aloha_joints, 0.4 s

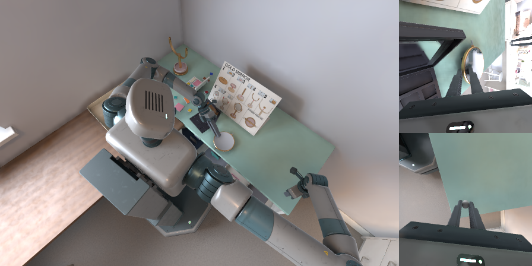R joints 43 97 -70 119 81 -64 -37, 351 -571 71, 0 0 -100, 89 -46 0, 21. L joints 68 33 -104 111 92 -30 51, 435 -58 30, -18 -72 -67, -16 -65 75, 21. Torso joints 704. Base. Camera -66 -281 1110, 36 27 -89, 59 -81 0
[1.195, 0.572, -1.818, 1.935, 1.611, -0.529, 0.883, 0.16, 0.750, 1.697, -1.224, 2.084, 1.411, -1.113, -0.654, 0.16, 0.704, 0.000, 0.000, 0.000]

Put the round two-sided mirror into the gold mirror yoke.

[1.211, 0.575, -1.814, 1.951, 1.608, -0.538, 0.904, 0.00, 0.750, 1.697, -1.224, 2.084, 1.411, -1.113, -0.655, 0.07, 0.704, 0.000, 0.000, 0.000]
